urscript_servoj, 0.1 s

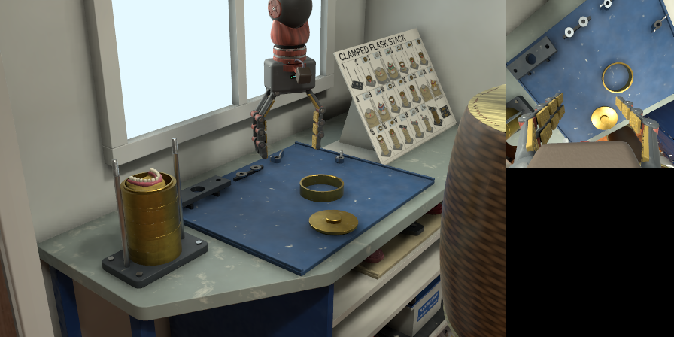R joints 2 28 39 87 1 26 23, 584 -11 141, 0 1 -100, -43 -90 -1, 106. Torso joints 444. Base. Camera -200 819 568, 68 -63 -38, -69 -73 -3
servoj([0.0272, 0.4874, 0.6790, 1.5152, 0.0235, 0.4522, 0.4015])
rq_move(49)
set_torso([0.444])
set_base([0.000, 0.000, 0.0000])

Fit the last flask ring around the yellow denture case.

servoj([0.1060, 0.5394, 0.6992, 1.4888, 0.0088, 0.4001, 0.4106])
set_base([0.000, 0.000, 0.0001])
